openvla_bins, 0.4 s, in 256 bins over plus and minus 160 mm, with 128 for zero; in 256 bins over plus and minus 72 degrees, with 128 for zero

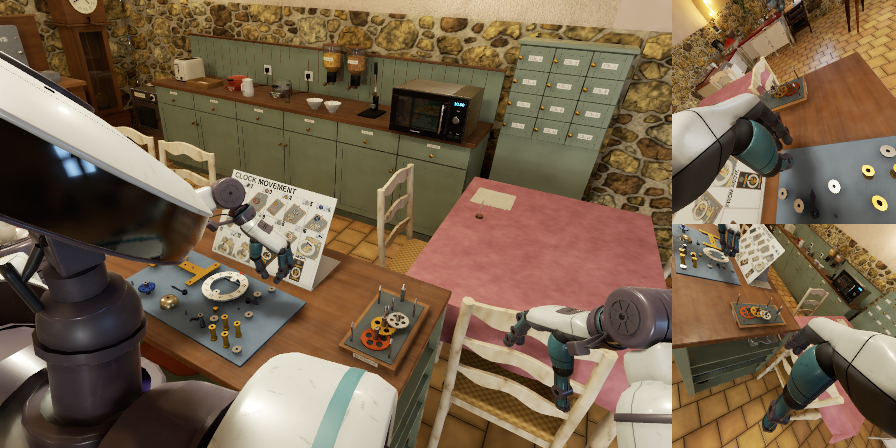R 364 260 743, -3 86 50, -21 -50 84, 119, tips 21 -14 152, 30 130 154, 6 130 155. L -177 138 1124, -4 86 51, -99 -12 13, 15, tips 21 -40 153, 34 -76 155, 9 -76 155. Base. Camera 837, 3 -86 -50

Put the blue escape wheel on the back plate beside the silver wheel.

128 128 128 128 128 128 255 128 128 128 128 128 128 128 128 128 56 120 138 129 125 126 33 128 128 128 128 128 128 128 128 128 128 128 128
